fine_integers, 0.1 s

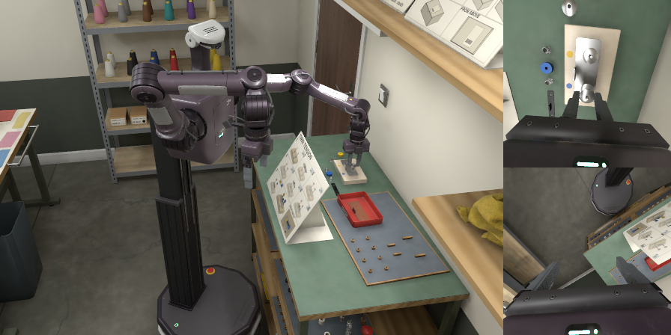R 396 -347 496, 0 0 -100, 0 100 0, 110. L 568 459 82, 0 0 -100, 88 48 0, 28. Base. Camera 792 -1378 1238, -31 78 -55, 93 36 -1
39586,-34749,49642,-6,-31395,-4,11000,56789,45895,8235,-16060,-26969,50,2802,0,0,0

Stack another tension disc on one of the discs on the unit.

39584,-34737,49644,-7,-31402,-8,11000,56838,45905,7745,-16069,-26975,42,1701,5,-9,0
